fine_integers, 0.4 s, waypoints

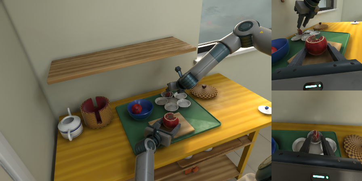R 774 -131 86, 72 -24 -64, -36 -93 -5, 39. L 588 54 38, 36 -89 -26, -93 -38 0, 85. Base. Camera 85 535 697, 73 -43 -53, -55 -83 -10
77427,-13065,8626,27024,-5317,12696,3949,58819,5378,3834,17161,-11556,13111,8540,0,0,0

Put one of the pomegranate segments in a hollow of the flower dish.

73898,-10697,10229,26590,-9896,11037,3949,58826,5402,3832,17161,-11559,13119,8000,10,23,3
